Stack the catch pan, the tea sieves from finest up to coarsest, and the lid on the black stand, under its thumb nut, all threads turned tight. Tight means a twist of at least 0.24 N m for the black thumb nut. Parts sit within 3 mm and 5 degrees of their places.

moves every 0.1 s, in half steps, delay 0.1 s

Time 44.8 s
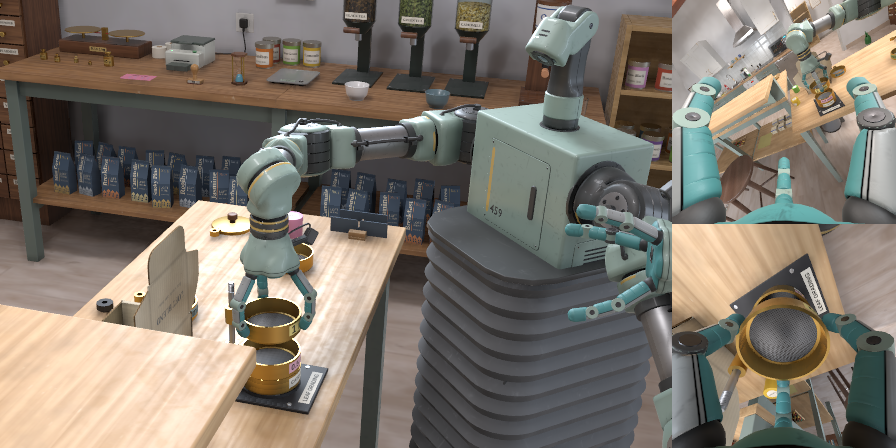C524 R478671535502600500528499404093t500444647i548527647m453526646e489621604 L582614491402507519520504598142t500582647i571459647m429459647e632678472

R503546503
R503526503500500503500
R503512503
R503502503
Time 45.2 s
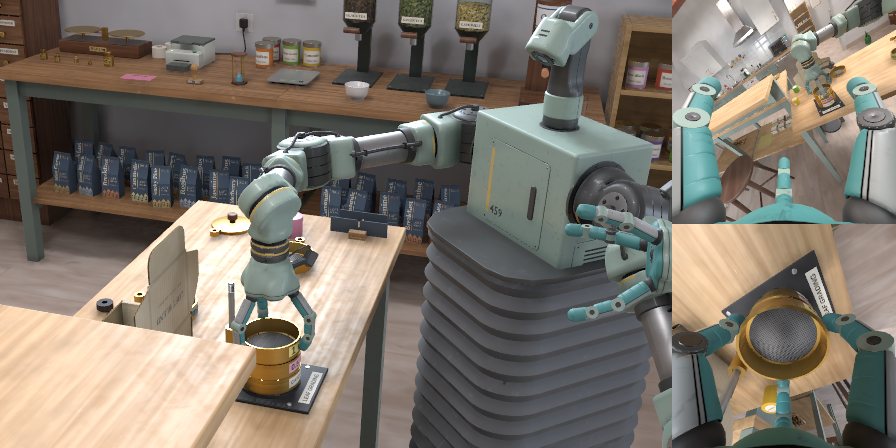C524 R478678535501600500527500404093t500444647i548526646m453526646e489626605 L582614491402507519520504598142t500582647i571459647m429459647e632678472

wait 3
Rt500515499i481489498m520489498
R501498504t500507500i491494500m510495500
R501498504500498500500t500499500i500500501m499500500
Rt500498500i501501500m499501500
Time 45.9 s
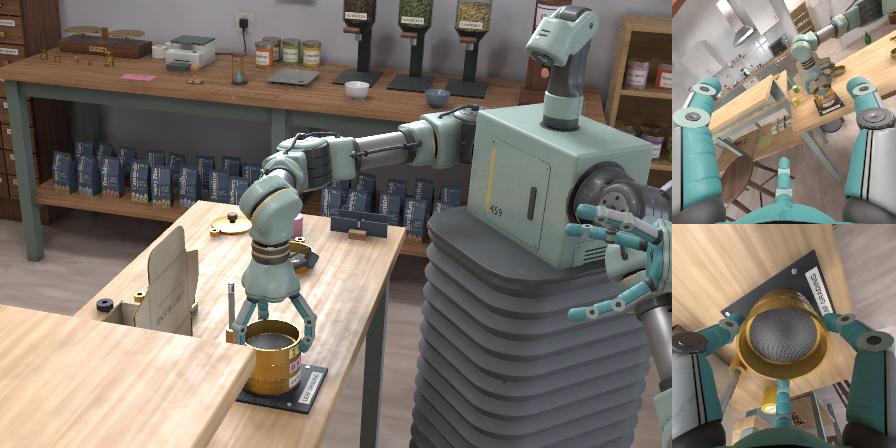C524 R478678535500600500527500404094t500444647i548527647m453526647e489626605 L582614491402507519520504598142t500582647i571459647m429459647e632678472

R501494504t500497500i502501500m498501500
R503484503t500497500i503502500m497502500
R503468503t500492500i507504500m492505500
R501440502t500492500i508505500m491506500
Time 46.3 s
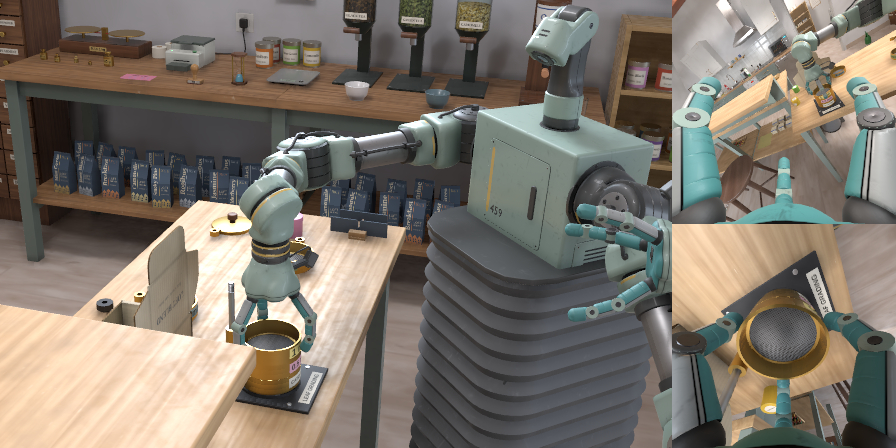C524 R478677535500600500528500404101t500440647i551529647m450528647e489625605 L582614491402507519520504598142t500582647i571459647m429459647e632678472

R501412502
R500384503498502501500
R502372509i500501500m499501500
R501376523495504507500
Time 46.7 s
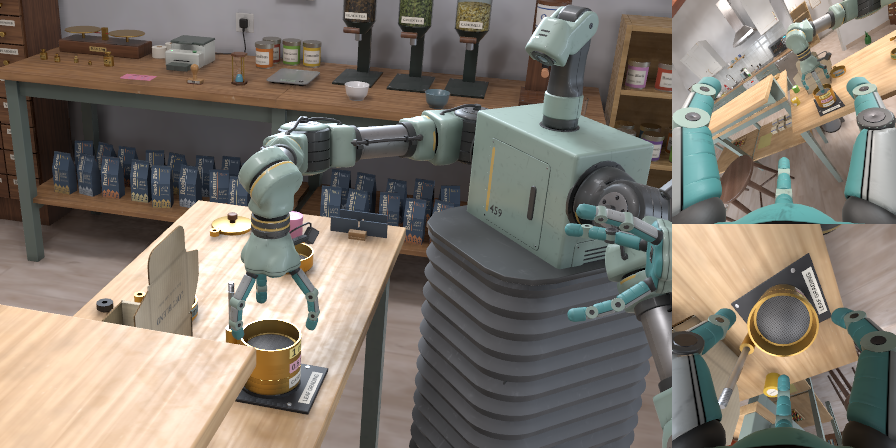C524 R478662535500600500528500404118t500433647i558533647m442533647e490612604 L582614491402507519520504598142t500582647i571459647m429459647e632678472

R499394545489504515500
R499426575481506524500e470484597
R495454599474508531500
R494478621472510535500
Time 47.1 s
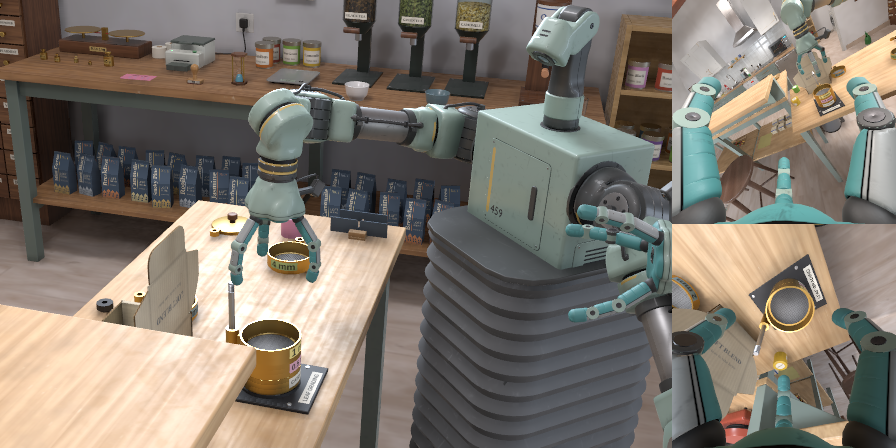C524 R477644543490599492525495403118t500433647i558533647m442533647e486606619 L582614491402507519520504598142t500582647i571459647m429459647e632678472

R489490641472512535500
R487496656479512531500
R481498662488514523500
R472502655498514513500
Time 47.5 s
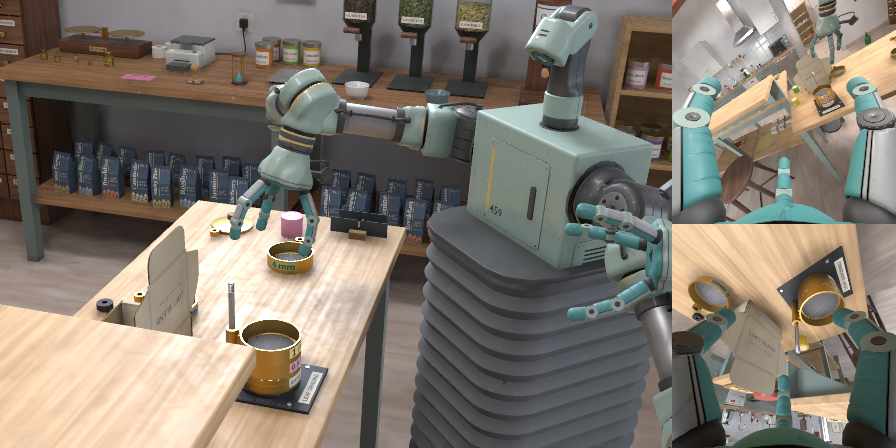C524 R474642567469592478520484403118t500433647i558533647m442533647e483612649 L582614491402507519520505598142t500582647i571459647m429459647e632678472

R461508642504514505500
R445524613507514496500
R426542579511512491500
R405562540510510484500
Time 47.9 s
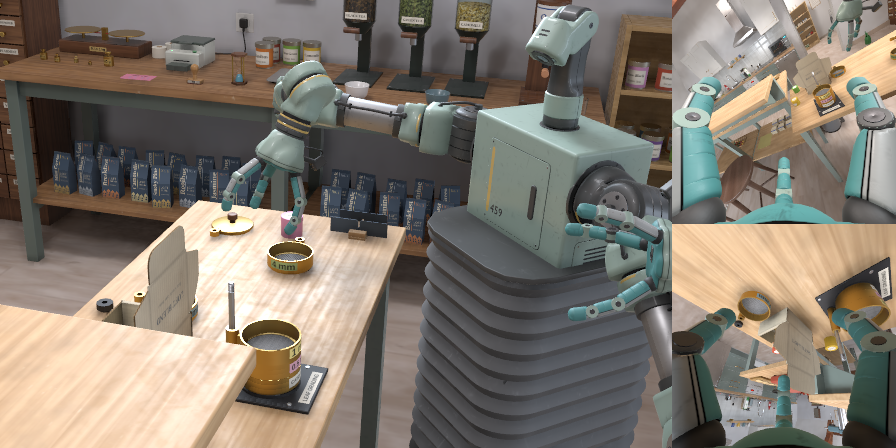C524 R466645591465592482512486402118t500433647i558533647m442533647e486615668 L582614491402507519520505598142t500582647i571459647m429459647e632678472

R387580507510508478500
R378588486509508477500
R377594479509508477500
R387592479509506477500
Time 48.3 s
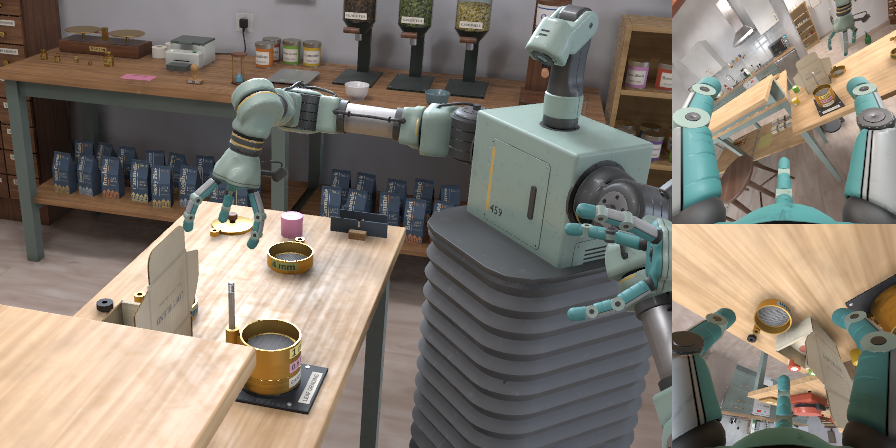C524 R446659593477597490506491401118t500433647i558533647m442533647e484621660 L582614491402507519520504598142t500582647i571459647m429459647e632678472

R405592481509504477500
R426590484509504479500
R451586489509504479500
R471574494508502482500
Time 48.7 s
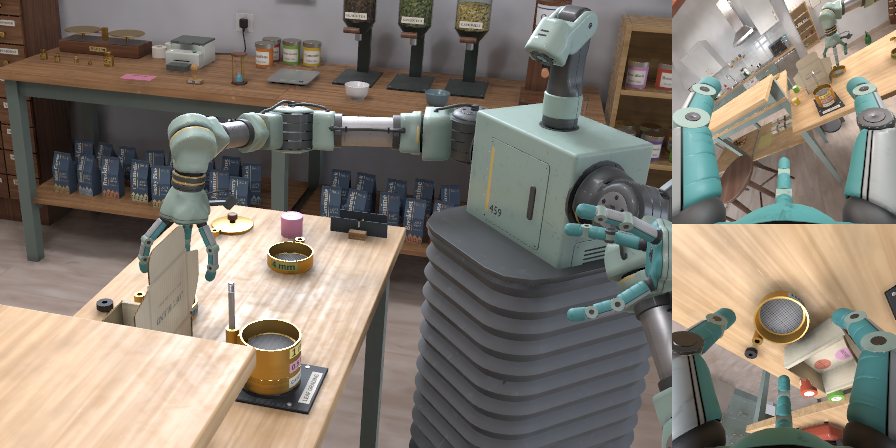C524 R430676590491600496502496400118t500433647i558533647m442533647e482625643 L582614491402507519520504598142t500582647i571459647m429459647e632678472

R489556496507500486500
R497534500503500492500
hold
R503504503
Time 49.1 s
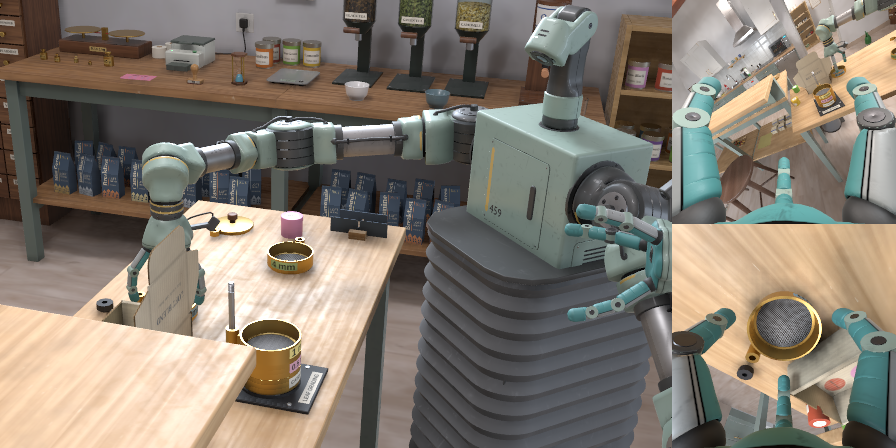C524 R427686589500600500501500400118t500433647i558533647m442533647e482628634 L582614491402507519520504598142t500582647i571459647m429459647e632678472

hold
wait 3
R503502500t500503500m502499500
R503510500t500506500i497498500m504498500
R503524500t500505500
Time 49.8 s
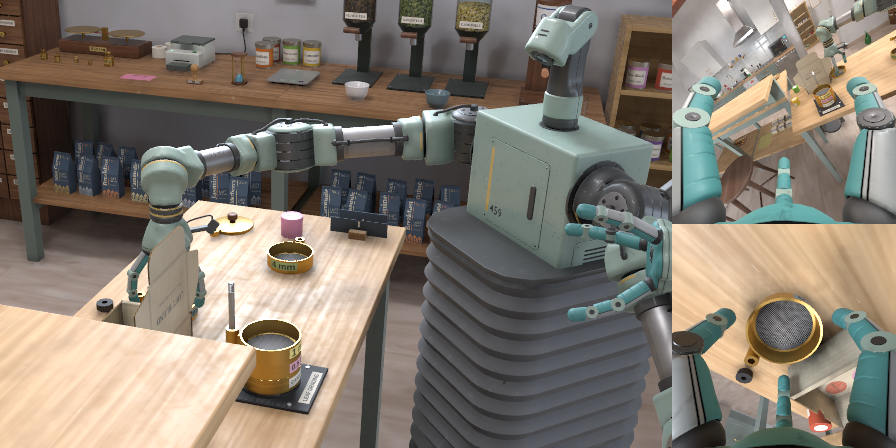C524 R427687589500600500501500400116t500435647i558533647m443533647e482629634 L582614491402507519520504598142t500582647i571459647m429459647e632678472

R503532500500498500500i497498500m504498500
R503534500t500501500i497498500m504498500
R503528503t500501500i497498500m504498500
R503516503t500502500i497498500m504498500
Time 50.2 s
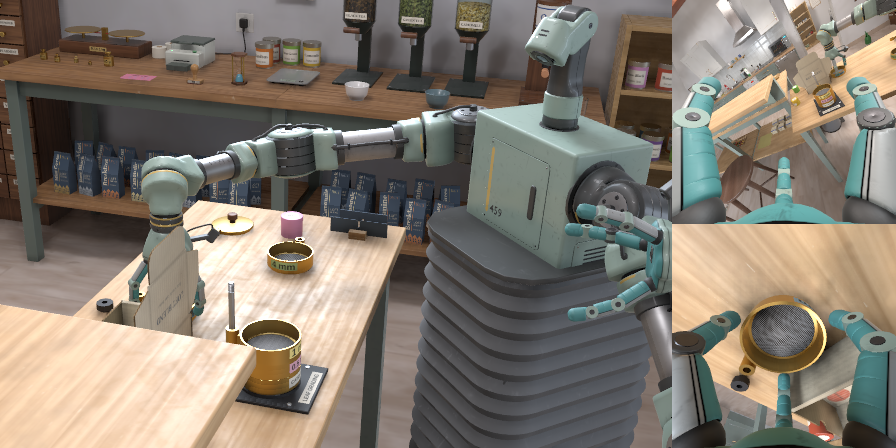C524 R428692588500600500501500400107t500439647i554531647m447530647e483632633 L582614491402507519520504598142t500582647i571459647m429459647e632678472

Rt500503500i497498500m504497500
Rt500503500i496498500m504497500
Rt500503500m504497500
Rt500503500i496498500m504498500
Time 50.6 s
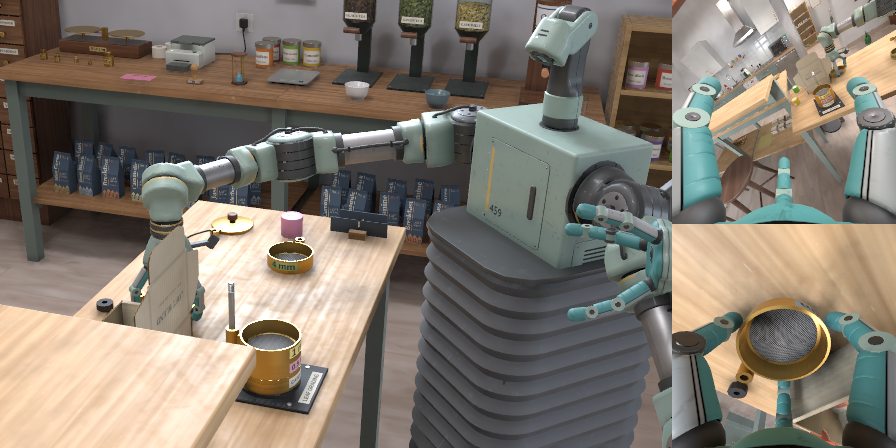C524 R427694589500600500501500400097t500442647i549528647m452527647e483633633 L582614491402507519520504598142t500582647i571459647m429459647e632678472

Rt500499500i496498500m500501500
Ri500501500
Rt500506500i493496500m508495500
Rt500513500i485491499m517490499
Rt500518499i478487497m523487497
Ri479488497
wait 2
R503484503i479489497
R503468503
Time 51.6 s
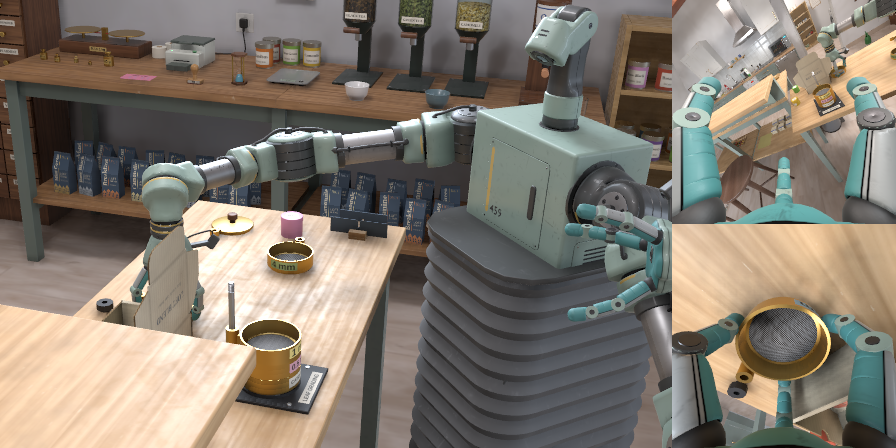C524 R428693589500600500502500400093t500444647i547527647m454527647e483632633 L582614491402507519520504598142t500582647i571459647m429459647e632678472

R501436502
R503406503
R503372503
R504350502
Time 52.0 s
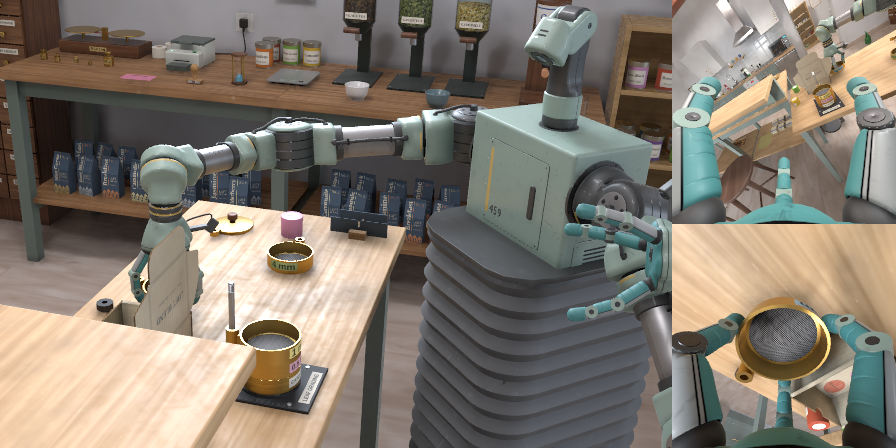C524 R427680589500600500501500400093t500444647i547527647m454527647e482624634 L582614491402507519520504598142t500582647i571459647m429459647e632678472

R506340500
R514342498m520487496
R536360493
R564384485
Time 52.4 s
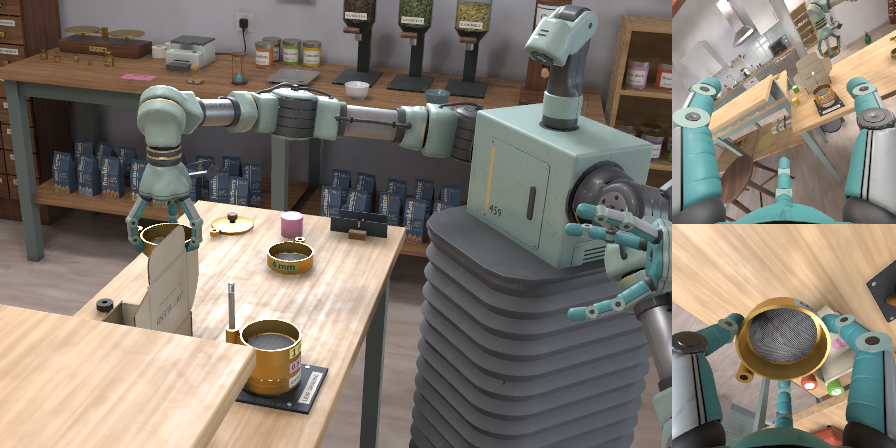C524 R429653588500600500501500400093t500444647i547527647m454527647e483607633 L582614491402507519520504598142t500582647i571459647m429459647e632678472

R597420475500498497500
R623448468
R637468457499496496500e499504530
R638478442499496496500
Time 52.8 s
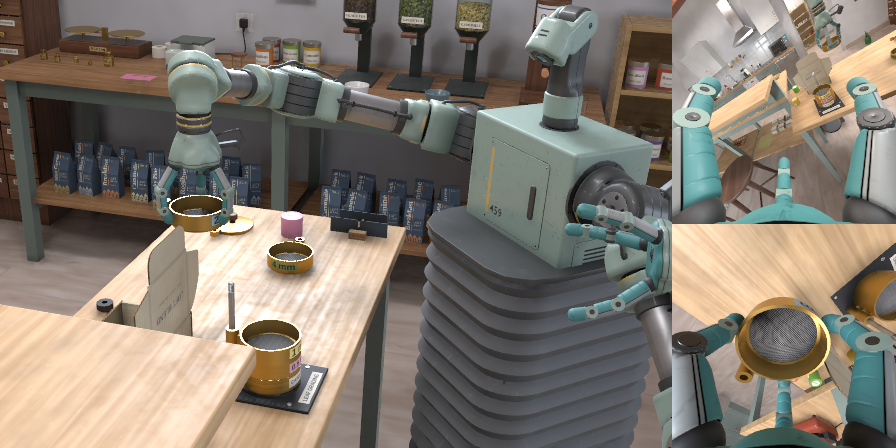C524 R452641581501600500503500400093t500444647i547527647m454527647e484602640 L582614491402507519520504598142t500582647i571459647m429459647e632678472

R623486419499496496500
R603492396499496496500
R579498371499496496500
R562504357499496496500
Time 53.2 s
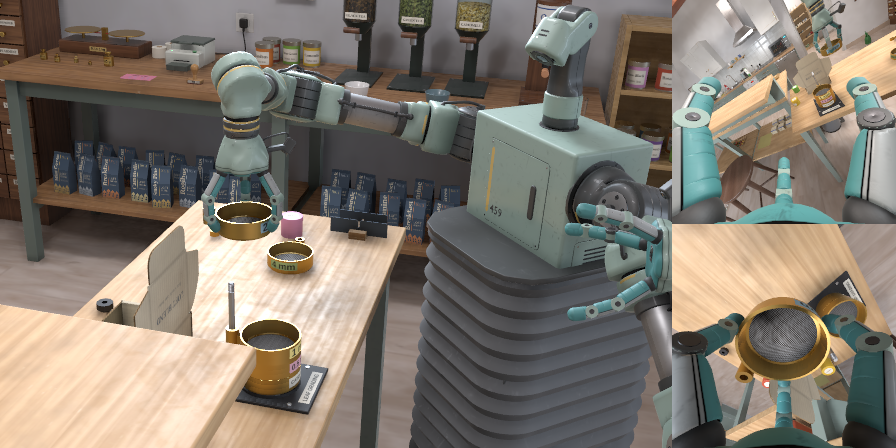C524 R469640562503600500505499400093t500444647i547527647m454527647e484603630 L582614491402507519520504598142t500582647i571459647m429459647e632678472

R549510355497496497500
R543514363497496497500
R534518392
R524522424
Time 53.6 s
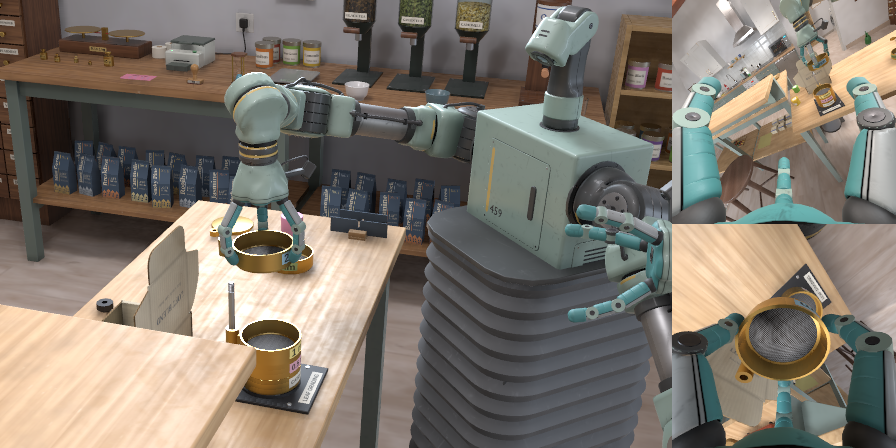C524 R476643540505600499507499400093t500444647i547527647m454527647e490603607 L582614490402507519520504598142t500582647i571459647m429459647e632678472

R513522460
R507518484
hold
R503502503
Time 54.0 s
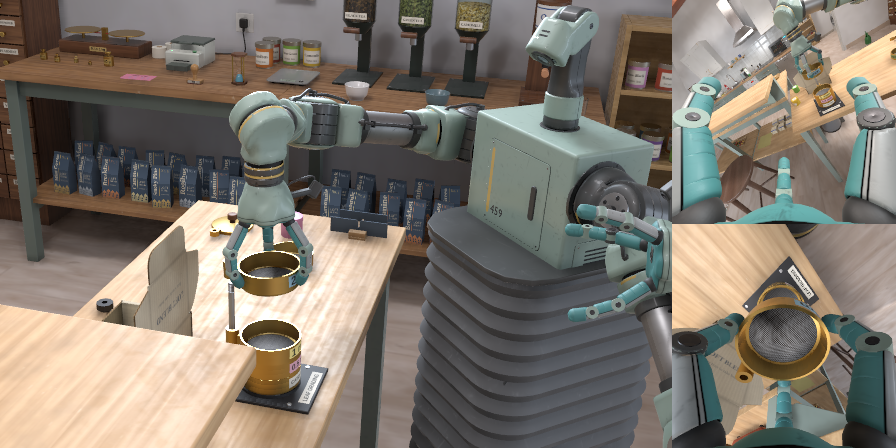C524 R477647535505600499507498400093t500444647i547527647m454527647e492606602 L582614491402507519520504598142t500582647i571459647m429459647e632678472

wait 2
R501498504
R502504506500498500500
R502508506
R504510505
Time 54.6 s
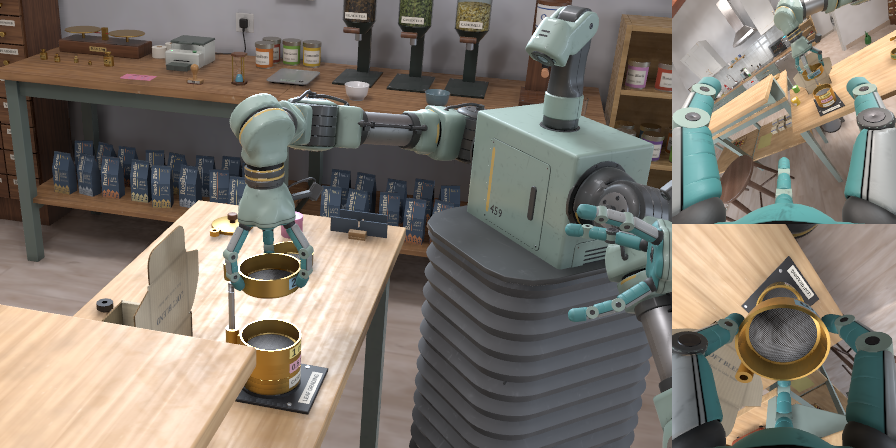C524 R478648535505600499508498400093t500444647i547527647m454527647e492607602 L582614491402507519520504598142t500582647i571459647m429459647e632678472

R503510503
R501510504
R501510504
R500510506
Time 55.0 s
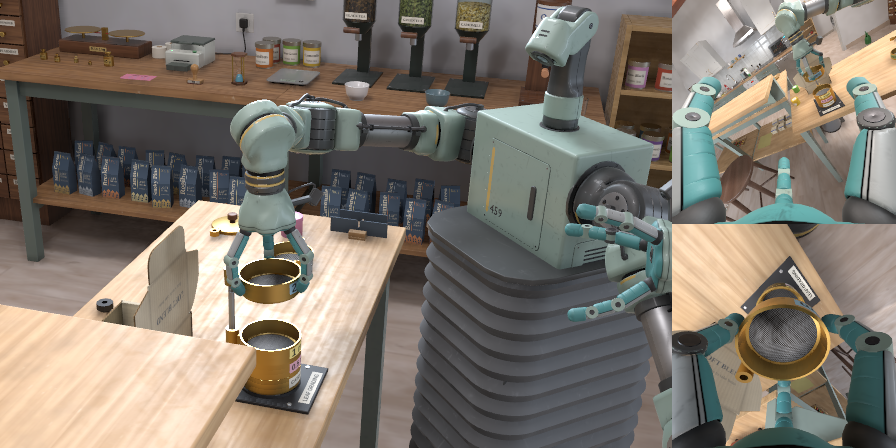C524 R478650535505600499508498400093t500444647i547527647m454527647e491608603 L582614491402507519520504598142t500582647i571459647m429459647e632678472

R501510504
R500510503
R503510503
R503510503
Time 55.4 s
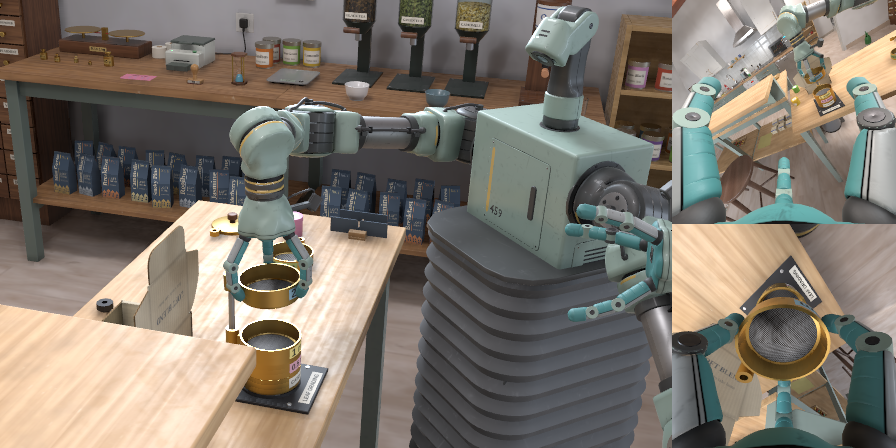C524 R477653535505600499508498400093t500444647i547527647m454527647e491610603 L582614491402507519520504598142t500582647i571459647m429459647e632678472

R503510503
hold
R503500503
hold
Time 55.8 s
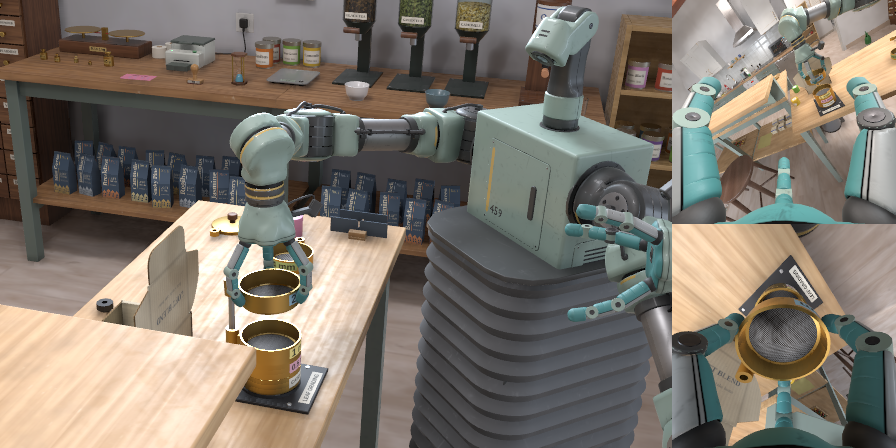C524 R478655535505600499508498400093t500444647i547527647m454527647e491611603 L582614491402507519520504598142t500582647i571459647m429459647e632678472

hold
R503502503
R503508503500500503500
R503524503501500504500e500528497
R503536503501500507500
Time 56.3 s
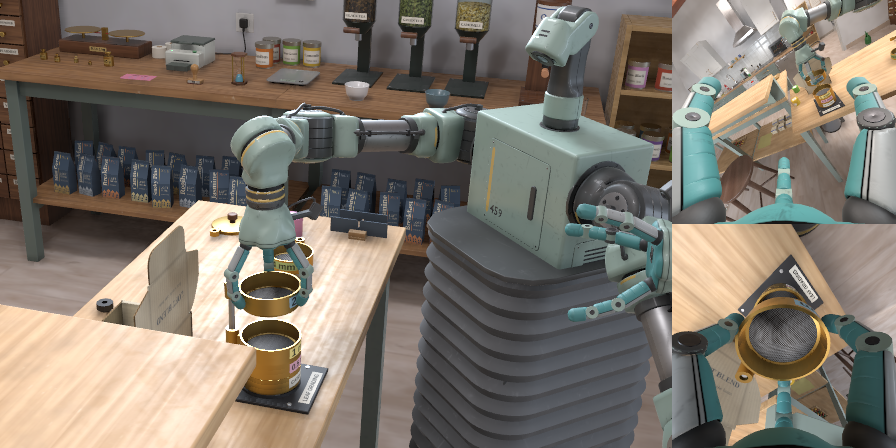C524 R478657535504600499508499400093t500444647i547527647m454527647e490613603 L582614491402507519520504598142t500582647i571459647m429459647e632678472

R503554503
R503560503501500504500
R501558504
R503546503
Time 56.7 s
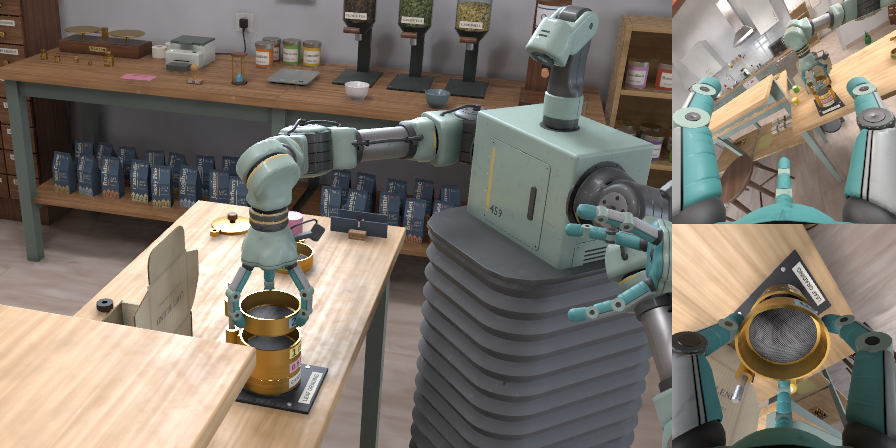C524 R478667535501600500508500400093t500444647i547527647m454527647e490621603 L582614491402507519520504598142t500582647i571459647m429459647e632678472

R503528503500500503500
R503514503
hold
hold
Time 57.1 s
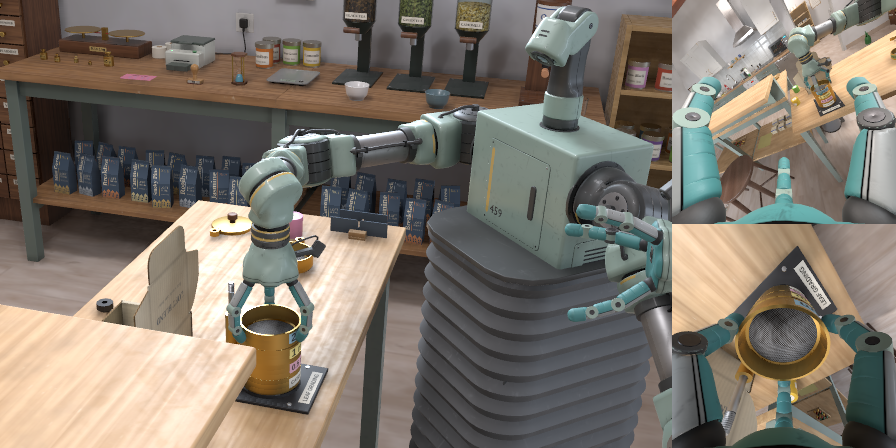C524 R478671535500600500508500400093t500444647i547527647m454527647e490624604 L582614491402507519520504598142t500582647i571459647m429459647e632678472

hold
R501498504t500512499i484492498m516490498
R501498504500498500500t500504500i495497500m505497500
Rt500499500i501500500m499500500
R503494503t500498500i502501500m498501500
R503482503t500497500i503502500m498501500
